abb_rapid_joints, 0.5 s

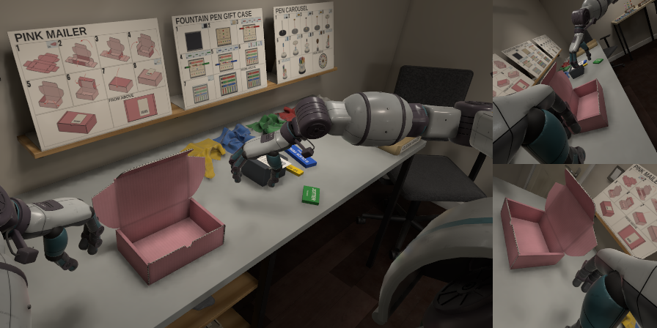R joints 84 60 -71 116 54 -55 20, 700 -214 134, 12 -9 -99, 80 59 4, 75, tips 21 10 153, 30 106 154, 6 107 155. L joints 59 54 -25 98 98 -76 -50, 690 307 180, 6 -16 -98, -29 94 -17, 24, tips 21 -36 153, 30 -80 154, 6 -81 154. Torso joints 477. Base. Camera 109 525 763, 55 -65 -52, -72 -69 10
T_ROB_R: MoveAbsJ [84.1,60.4,-71.0,115.6,53.6,-54.7,20.4], vmax, fine, tool0;
T_ROB_R: g_MoveTo 75.5;
T_ROB_R: Set_thumb [20.9,10.4,153.3];
T_ROB_R: Set_index [29.9,106.0,154.4];
T_ROB_R: Set_middle [6.1,106.5,154.8];
T_ROB_L: MoveAbsJ [58.7,54.2,-25.5,98.0,97.8,-75.8,-49.7], vmax, fine, tool0;
T_ROB_L: g_MoveTo 24.1;
T_ROB_L: Set_thumb [21.2,-35.8,153.0];
T_ROB_L: Set_index [29.9,-79.9,154.1];
T_ROB_L: Set_middle [5.8,-80.7,154.4];
Set_torso [476.5];
Set_base [0.0,0.0,0.0];

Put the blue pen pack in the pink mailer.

T_ROB_R: MoveAbsJ [85.8,68.8,-71.2,102.4,83.6,-45.1,-24.0], vmax, fine, tool0;
T_ROB_R: Set_thumb [21.0,10.1,153.3];
T_ROB_R: Set_index [29.9,106.4,154.4];
T_ROB_R: Set_middle [6.1,106.7,154.8];
T_ROB_L: MoveAbsJ [58.9,54.1,-25.5,97.9,97.8,-76.0,-49.6], vmax, fine, tool0;
T_ROB_L: g_MoveTo 24.2;
T_ROB_L: Set_thumb [21.2,-35.9,153.0];
T_ROB_L: Set_middle [5.6,-81.2,155.1];
Set_base [0.0,0.1,0.0];
